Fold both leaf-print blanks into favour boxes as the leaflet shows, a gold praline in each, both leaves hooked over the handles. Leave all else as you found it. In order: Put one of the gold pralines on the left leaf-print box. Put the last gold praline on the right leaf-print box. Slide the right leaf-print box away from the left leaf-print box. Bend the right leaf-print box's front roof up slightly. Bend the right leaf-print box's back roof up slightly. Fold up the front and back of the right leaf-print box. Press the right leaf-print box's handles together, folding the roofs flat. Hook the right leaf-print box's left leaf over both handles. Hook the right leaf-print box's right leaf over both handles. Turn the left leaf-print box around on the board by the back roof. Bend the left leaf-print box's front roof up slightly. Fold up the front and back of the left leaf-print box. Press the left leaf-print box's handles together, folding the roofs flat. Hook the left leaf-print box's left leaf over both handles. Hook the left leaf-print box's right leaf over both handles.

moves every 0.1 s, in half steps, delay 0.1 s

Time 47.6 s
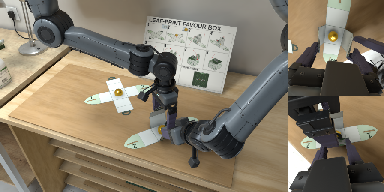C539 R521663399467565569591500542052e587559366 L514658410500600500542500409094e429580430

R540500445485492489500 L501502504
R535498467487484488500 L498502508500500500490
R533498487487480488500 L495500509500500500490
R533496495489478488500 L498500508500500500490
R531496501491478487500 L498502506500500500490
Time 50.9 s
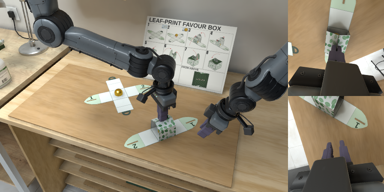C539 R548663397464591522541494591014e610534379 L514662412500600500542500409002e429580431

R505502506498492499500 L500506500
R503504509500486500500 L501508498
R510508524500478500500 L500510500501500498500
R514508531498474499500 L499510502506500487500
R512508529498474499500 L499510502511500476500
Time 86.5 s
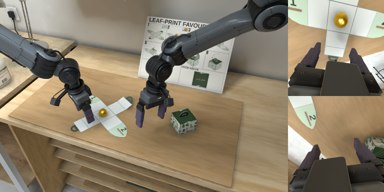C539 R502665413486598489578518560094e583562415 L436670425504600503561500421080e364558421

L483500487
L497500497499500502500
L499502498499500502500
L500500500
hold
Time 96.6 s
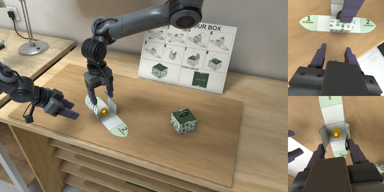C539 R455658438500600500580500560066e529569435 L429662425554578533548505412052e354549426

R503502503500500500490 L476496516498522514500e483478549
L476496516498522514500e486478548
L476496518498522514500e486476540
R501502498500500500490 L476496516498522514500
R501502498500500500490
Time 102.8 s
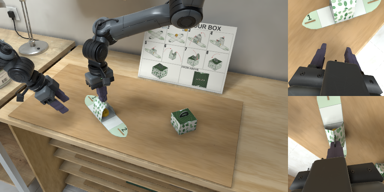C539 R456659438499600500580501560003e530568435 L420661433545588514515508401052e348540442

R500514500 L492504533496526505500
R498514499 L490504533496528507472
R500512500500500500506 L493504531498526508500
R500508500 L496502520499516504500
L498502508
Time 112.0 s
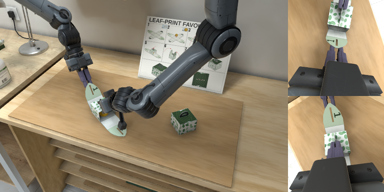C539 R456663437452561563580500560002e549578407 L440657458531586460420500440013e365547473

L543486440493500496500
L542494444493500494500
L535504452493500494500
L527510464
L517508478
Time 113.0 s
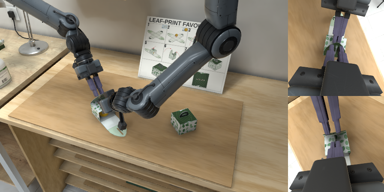C539 R456663437452561563580500560002e549578407 L452656442535582454420500440013e369553470

L501500498
L504504495
R500500500501500498500e502502488 L505506491
L507510490
L507512490
L507512490
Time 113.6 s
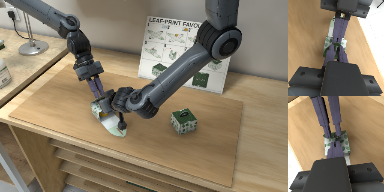C539 R456663436453561563580499560002e550578406 L453657440535582454420500440013e370555469

L507510492
L504506495
hold
L500500500
hold
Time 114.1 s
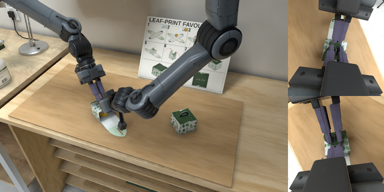C539 R456663436453562563580499560002e550578406 L455660438535582454420500440013e372556468

R499502502500500500508
hold
R500500500
hold
hold
hold
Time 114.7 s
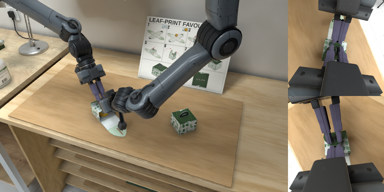C539 R456664437453561563580499560010e550578406 L455660438535582454420500440013e372556468

hold
R501498496
R504494493e510502486 L501500498
R511494485e517502472 L503502497
R517498478e519500464 L503504497500502500500
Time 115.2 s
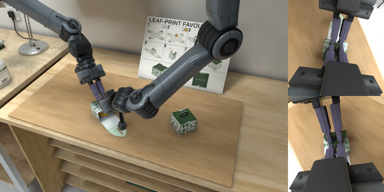C539 R457663436453562563580499560010e551578404 L455660438535582454420500440013e372556468

R521500471498500499500e522498461 L503506497
R524500468497500497500e525498458 L503506497
R529500459492500493500e531494459 L503510497
R533500452486500490500 L503514497
R541502446483500487500 L501516496
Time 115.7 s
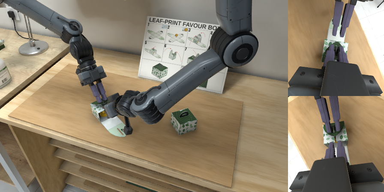C539 R463663428454565561580499560010e557578394 L455661438534582454420500440013e373558468

R545502440479500485500 L501514498
R546502437479500485500 L501510498
R545504440481500486500e531488486 L500506500499500498500
R539514447485500489500 L496500505488500490500
R534524458488502492500 L493498508477500485500
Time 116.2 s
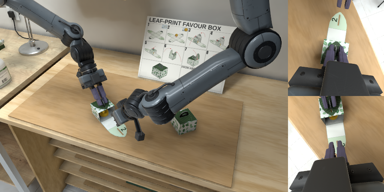C539 R476664410465581546580500561010e569574388 L456664437536580452420500440013e374559468

R529528459492502493500 L492496514472500481500
R528528462491500495500 L492494512473500479500
R519536472 L490494512475500480500
R509542490497500497500 L492494512476500482500
R501528496 L493494508483500488500
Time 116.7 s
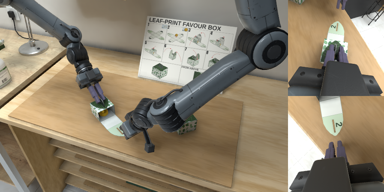C539 R483673401469586540580500560010e568574384 L453663440549559435420500440013e380560471

R501512498
L500500500499500498500
L500500500
R499500502
hold
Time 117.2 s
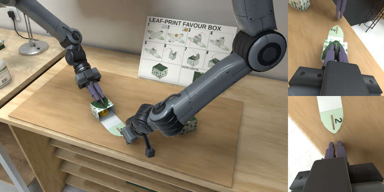C539 R483675400470587540580500560010e567574384 L453662441551553432420501440013e381561472

hold
hold
R493502508e495504511 L497506503500500500497
R489504515e491506516 L494510507500500500487
R490502514
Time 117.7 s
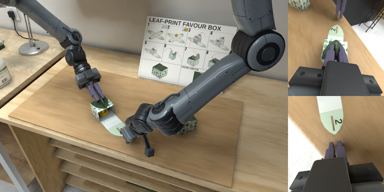C539 R482676402470587540580500560010e566575386 L452663442551553432420501440013e382561472

hold
L501502498
R500500500 L500502500498500499500
R499504504 L497502503493500496500
R496508505 L494500507486500492500
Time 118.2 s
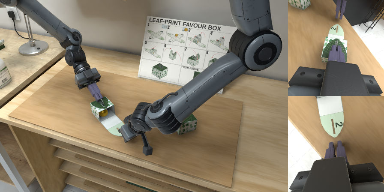C539 R481676403470587540580500560010e566575386 L452663442552550431420500440002e383562472

R496510507 L493498508485500489500
R494508507 L494498507486500490500
R487504517 L496500505491500495500
R480500523
R485488521 L503502497505500504500
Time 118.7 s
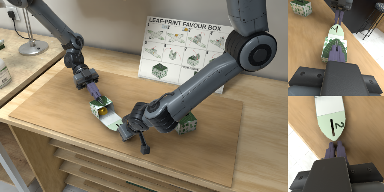C539 R478678407470587540580500560010e563576387 L450662444555539426420500440002e391564475

R492474512 L505504491514500510500
R490460514 L507504490517500513500
R486450519 L507504492515500511500
R481444528e511496518 L504502495508498507500
R475444534500500500503e505498525
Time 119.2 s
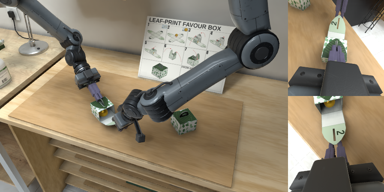C539 R475666412470587540580500560010e566575390 L452663442551553432420500440002e382561472

R468448545e497502524
R465454548e489504524
R461464553503500503500e482506526
R456474556507500506500e475506526
R457484560509500505500
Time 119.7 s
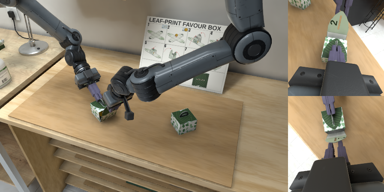C539 R465655425468585542580501560013e563576397 L452663442551553432420500440002e382561472

R457494558507500504500
R462506549505500506500
R469512539503500503500
R479514527
R486514519501500502500
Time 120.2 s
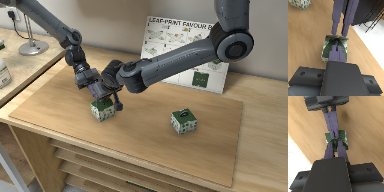C539 R455656438466582545580500560013e555578401 L452663442551553432420500440002e382561472

R495510509
R497504503
hold
hold
hold
R500502500 L501502498503500497500
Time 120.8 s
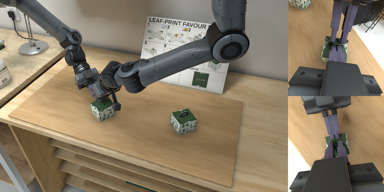C539 R454658439465582546580501560013e554578401 L452663442551553432420500440002e382561472

R498506501 L501502498506500493500
R497506503
R497506503
R498506506
R496504505
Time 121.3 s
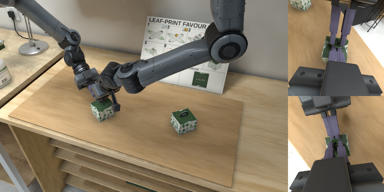C539 R453659440465582546580501560013e552578401 L452663442553553434420503439002e381561471

hold
hold
L500502500502502499510
L500502500502502499508
R500502500 L499502502500500500500
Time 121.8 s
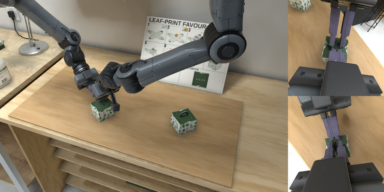C539 R453659440465582546580501560013e552578401 L452663442553553433420504440002e381561471

hold
hold
L498498501
L494496507
R499502502 L489496515
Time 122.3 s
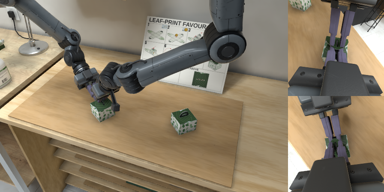C539 R453659440465582546580501560013e552578401 L451663442553553433420504440010e380561471

R499504504 L485496523
R497506503 L479498527502500501500
R498508501 L476500532505500504500
R498508501 L469502541510500507500
R497510503 L465502548514500510500
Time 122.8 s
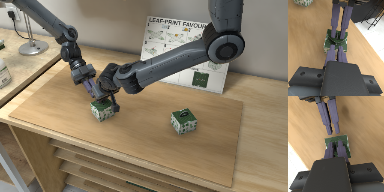C539 R453661441465582546580501560013e551579401 L445662451551557436420504440010e378557474

R497512503e491502508 L459502554517500513500
R499512502 L457502558519500514500
R499510502 L462502551517500512500
R500506500 L472500538514500510500
L486500519
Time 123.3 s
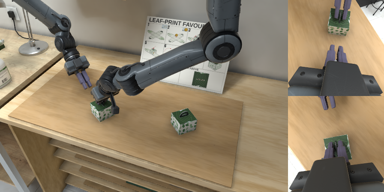C539 R452664442465582546580501560014e550579402 L435663464544571445420504440010e372552476

L496500507
hold
hold
R500504500
R503500497501500498540 L500500500502500501540
R511474485499500498540 L496492507512500510540
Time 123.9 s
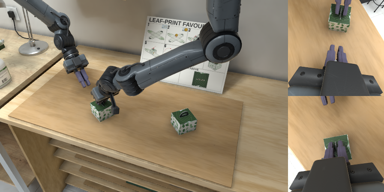C539 R452664441465582546580500560013e550579402 L434663465543572446420504441010e371550476

R521448471495500496540 L490482512520500517540
R534452456488500492540 L487478515523498520540
R541470446481500486540e537492488 L487476517525498522540e470466501
R543482440478500483540e531492486 L488476517525500522540
R545486442478502483500 L488476517525500520540
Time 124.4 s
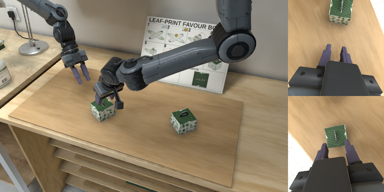C539 R460654430472589537580500560053e560577399 L431657469530588462420502441042e363542476

R543486442478502483500 L489476515523498520531
R537488446479500485500 L488478513520498518500
R524492468486500490500 L492486512513500512500
R511496485493500494500 L497494503507500506500
hold
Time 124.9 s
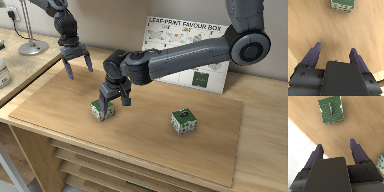C539 R470651418484596521580500560080e564576394 L429652473516596479420500440080e360539476

L500500500
hold
hold
hold
hold
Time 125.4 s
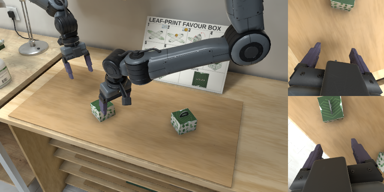C539 R470651418485597521580500560080e564576394 L429652473515597479420500440080e360539476

hold
hold
hold
hold
hold
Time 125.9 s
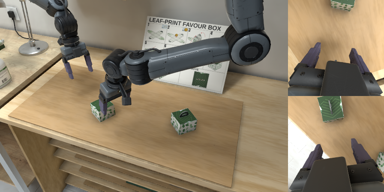C539 R470651418485597521580500560080e564576394 L429652473515597479420500440080e360539476

done
